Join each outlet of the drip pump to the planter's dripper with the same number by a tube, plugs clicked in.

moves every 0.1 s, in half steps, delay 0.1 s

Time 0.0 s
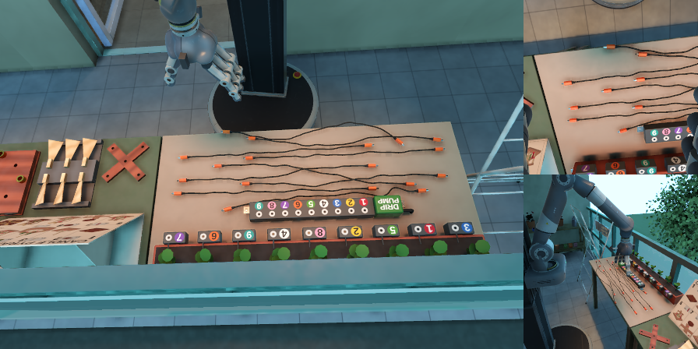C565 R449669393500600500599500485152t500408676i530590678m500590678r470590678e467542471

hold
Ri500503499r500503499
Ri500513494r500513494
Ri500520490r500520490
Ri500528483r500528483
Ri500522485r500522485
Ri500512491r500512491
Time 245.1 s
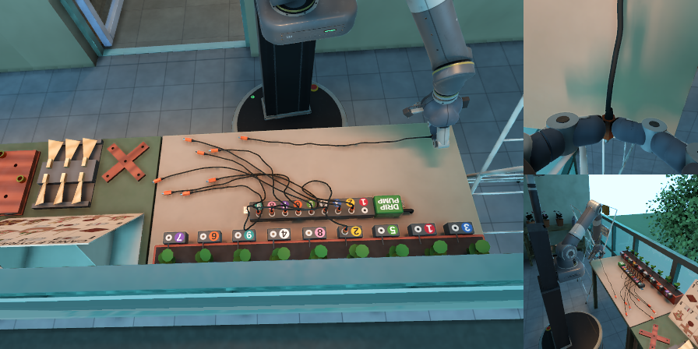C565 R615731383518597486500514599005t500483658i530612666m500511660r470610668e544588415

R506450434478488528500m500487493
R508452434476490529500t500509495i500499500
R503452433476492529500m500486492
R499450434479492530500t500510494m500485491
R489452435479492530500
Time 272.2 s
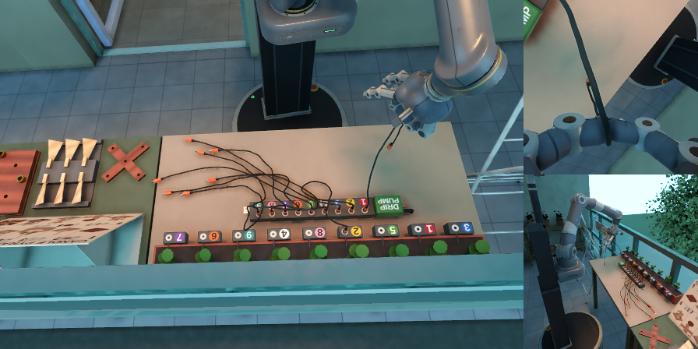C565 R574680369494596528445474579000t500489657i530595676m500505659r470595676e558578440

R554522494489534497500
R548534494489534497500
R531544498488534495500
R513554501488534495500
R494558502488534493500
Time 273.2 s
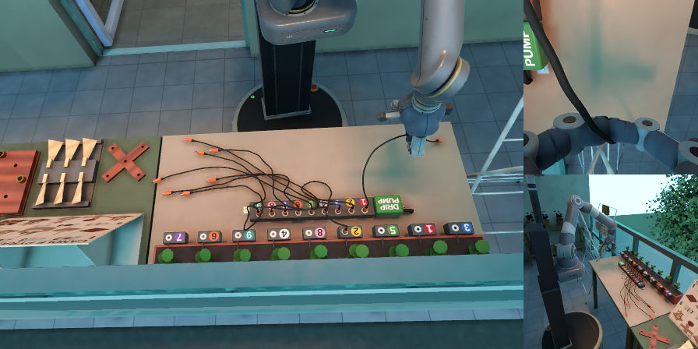C565 R583705367513599506503494600000t500489657i530595676m500505659r470595676e567582445

R447564503500500500500
R447562503
R447562503
R447562503
R447560503
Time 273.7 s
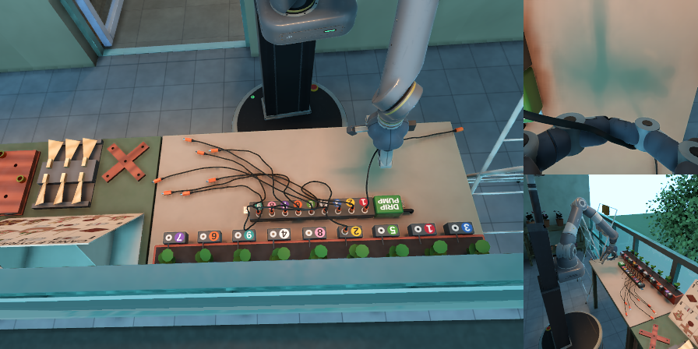C565 R569723368514599505505495600000t500489657i530595676m500505659r470595676e567587436

R449560503
R451558502
R453554502e482522455
R461544502
R471530501
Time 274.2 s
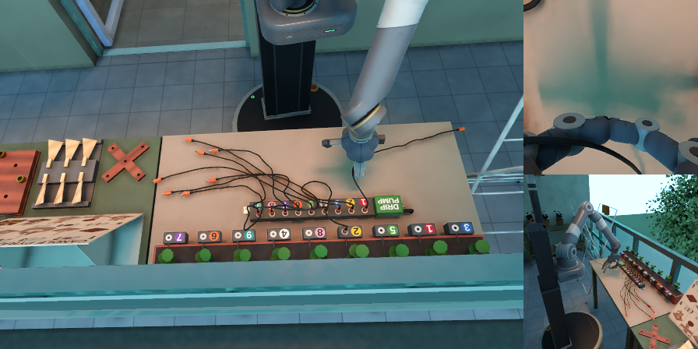C565 R555740369514599505505495600000t500489657i530595676m500505659r470595676e564594423

R486516504
R496504501
hold
hold
hold
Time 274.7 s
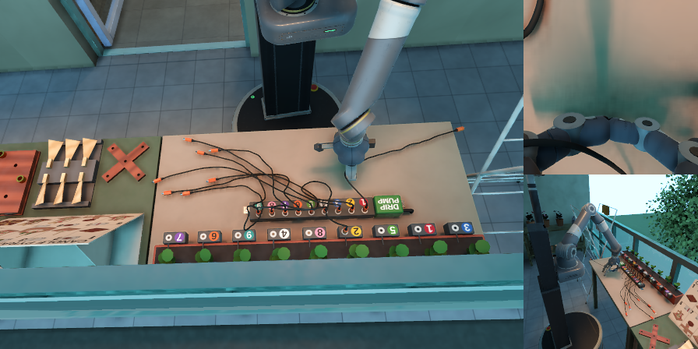C565 R551744369514599505505495600000t500489657i530595676m500505659r470595676e563596420

R494506502
R490512501
R492510500
hold
hold
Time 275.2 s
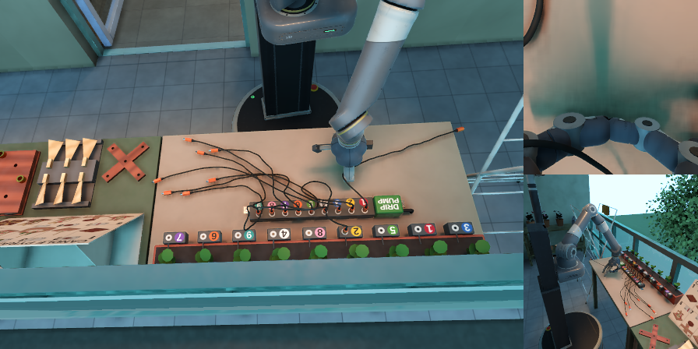C565 R550746369514599505505495600000t500489657i530595676m500505659r470595676e562597418

hold
R494500502
R488500503t500508494i500505498m500485488r500507497
R483500505t500491499i500517491m500507497r500517491
R479500506t500480501i500522487m500524501r500527483
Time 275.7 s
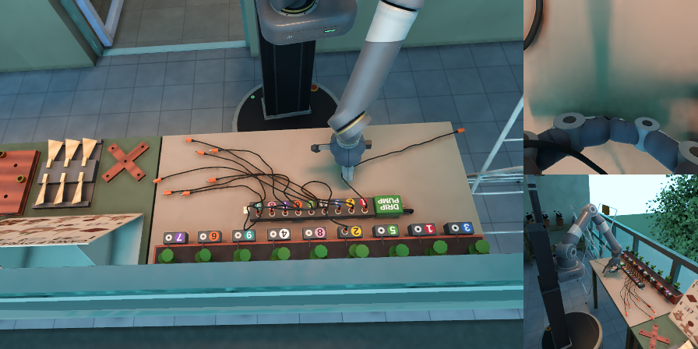C565 R548746369514599505505495600000t500489657i530596676m500505659r470596676e562597418

R473498507t500478502i500520486m500525502r500522485
R469498506t500477503i500515488m500522503r500514489
R467500507t500482501i500510492
R469500508t500487500i500505496
R475500507t500492500i500502498
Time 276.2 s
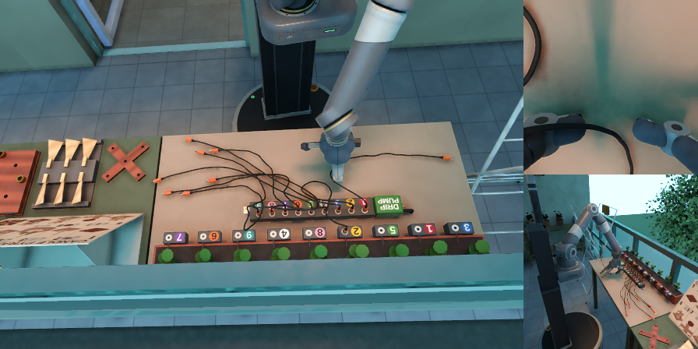C565 R541746371514599505505495600045t500463659i530623658m500531660r470623658e558596416

R481500505t500496500r500501499
R484500502t500499501
R490500501t500502501i500501500
R494500502t500504501
Rt500506500
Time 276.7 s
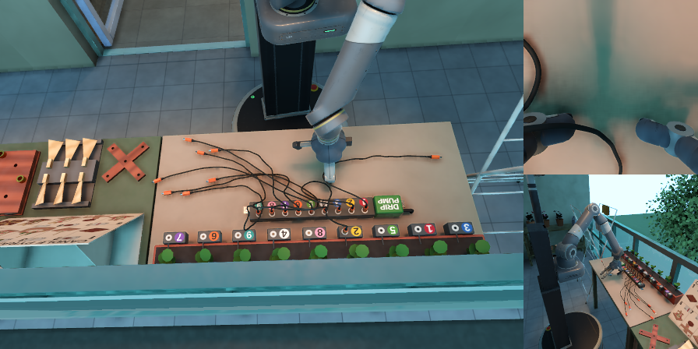C565 R536746372514599504505495600054t500456658i530624657m500533660r470625657e555595415

Rt500506500
Rt500506500
R502498499t500506500m500495500
R508498498t500512499
R513496495t500510499m500495500
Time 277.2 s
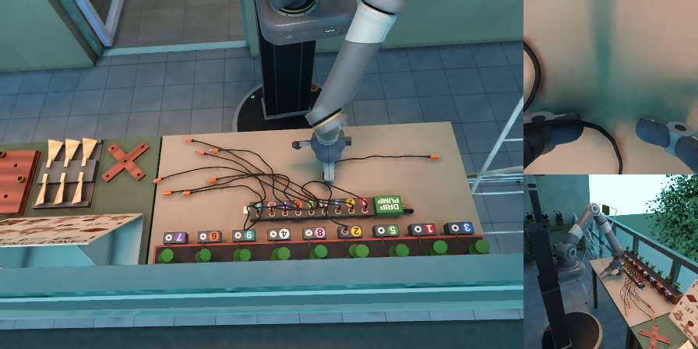C565 R536746372514599505505495600045t500464659i530625657m500532660r470625657e555595415

R521490493m500495500
R527484491t500501499i500499501m500496499r500499501
R530466490499502498500t500505497i500497503m500488495r500495505
R534448489499502496500t500499499i500499500m500497499r500500501
R539432492498500494500t500506497i500498502m500489495r500496503
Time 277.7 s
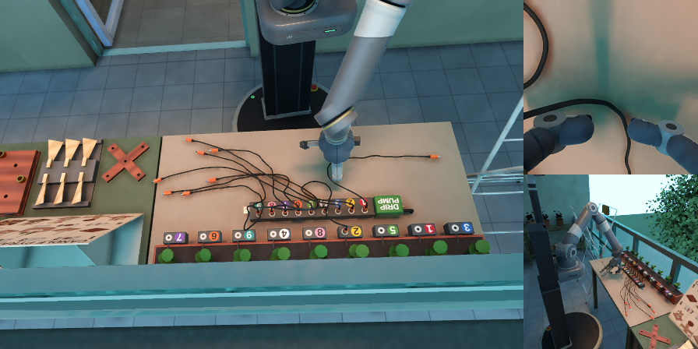C565 R542742370514599504505495600027t500473657i530624658m500524659r470624658e557593419

R549426498498500494500t500499501i500502498m500504502r500502498
R569444505498502494500r500503497
R589470508498502492500r500503497
R601490509500502492500i500503497m500503502r500505496
R602500511500502492500
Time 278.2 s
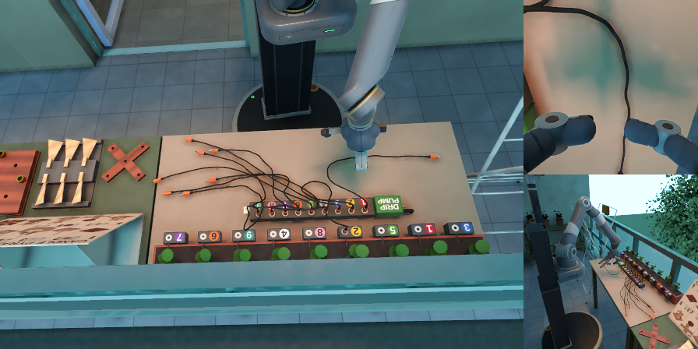C565 R559726370520598502506496600025t500474657i530622659m500523659r470620661e559584432

R601506513498502492500
R602506511498502492500r500504496
R602506513498502492500
R602506511498502492500r500503497
R600512511498500492500r500504496
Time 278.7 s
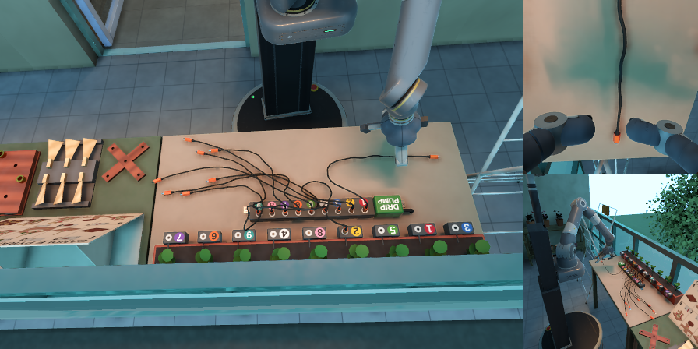C565 R588727373527596501508497600027t500473657i530622659m500524660r470622660e568587438

R595524508498500492500
R580534506498502492500
R563540504498502492500
R542538502
R527532499
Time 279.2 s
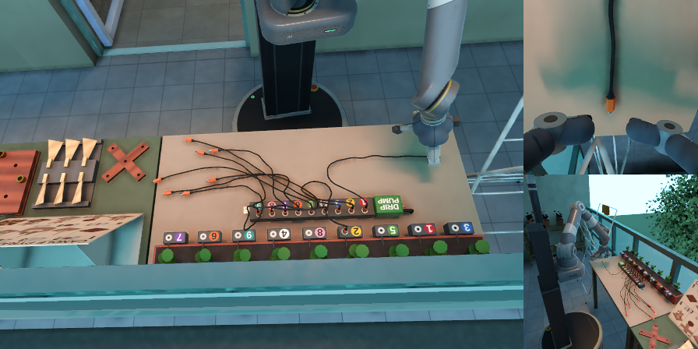C565 R612734375533594499509497600027t500473658i530623659m500524660r470622660e577595439

R519524501
R511516501
R504508499498500499500
hold
hold
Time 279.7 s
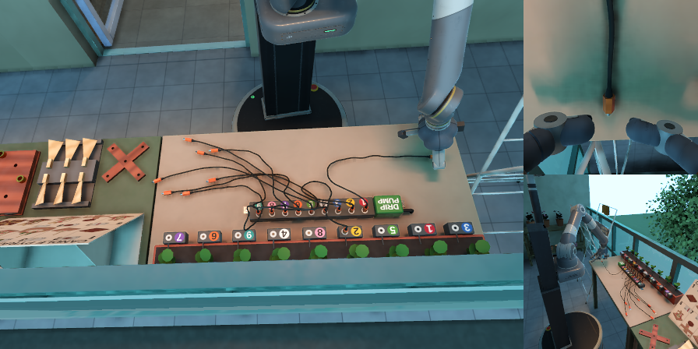C565 R618740375533594499509498600027t500473658i530623659m500524660r470622660e580599438

hold
R500508500i500502498r500503497
R502518499t500503499i500501499m500494498r500502498
R502526501500498500500t500503500i500502498m500498500r500503497
R502530501t500504498i500501499m500493497r500502498
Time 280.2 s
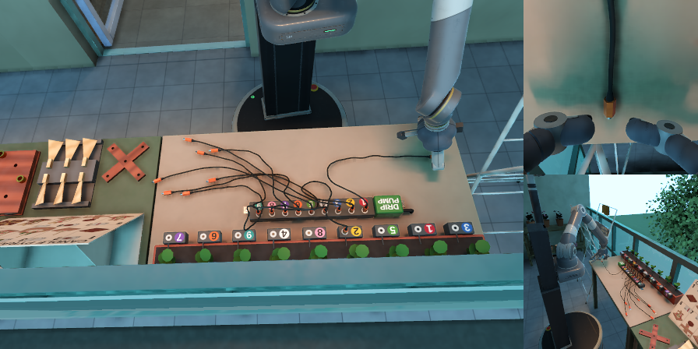C565 R618742375534594498510498600026t500474657i530622660m500523660r470621660e581601437

R500528500500498500500t500501501i500503497m500501501r500504496
R498522501t500502499i500502498m500495498r500503498
R500514500t500500501i500505496m500503501r500505496
R500512500m500502501
R500510500
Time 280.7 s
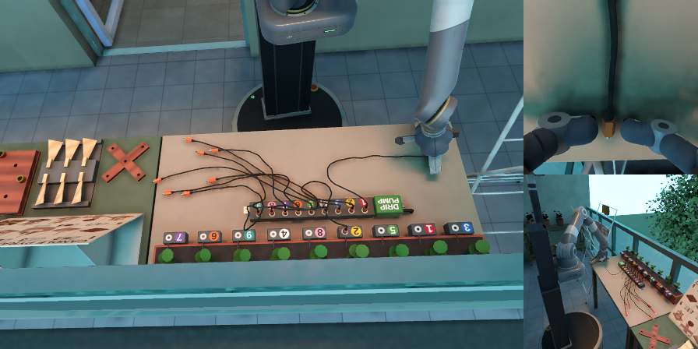C565 R618749375534594500508498600018t500477657i530623659m500518659r470622659e582605434

hold
R501504502t500499501i500499500r500502498
Ri500498501
Rt500503501i500498502m500496500
R501502502t500504501r500502498
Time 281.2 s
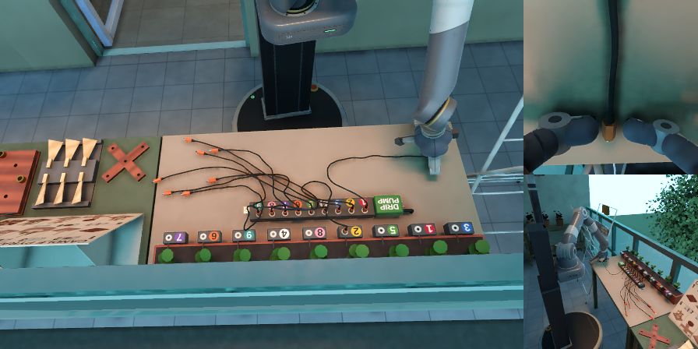C565 R618749375534594499508498600020t500477657i530627654m500521660r470623659e582606434

R501500502m500495500
Rt500504500m500495500r500502498
Rt500503500m500495500
R500500500t500503500m500495500
Rt500503500m500495500
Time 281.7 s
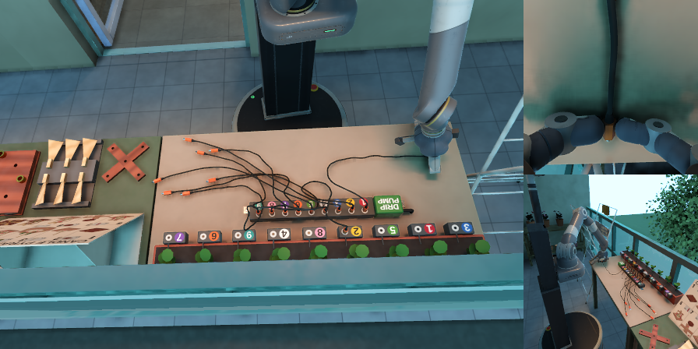C565 R618749375534594499508498600008t500482658i530627655m500514660r470622659e582605434

Rt500501500m500500501
R500500500t500502498i500496504m500496497r500501499
R500496500i500495505r500500499
R500488500t500503498m500494497r500499500
R500480500
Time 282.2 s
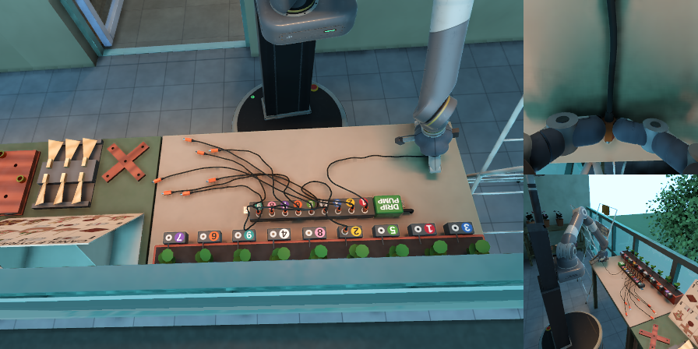C565 R618748376534594499508498600005t500483657i530624658m500512659r470620662e582605434

R499470498t500504499i500497503m500494498r500501499
R494458493494494502500i500496503m500493497r500501499
R487446489486486504500t500505498i500495504r500501500
R482440486479482506500i500495504m500491496r500499500
R477440483475480507500t500506497i500498501m500491495r500499500
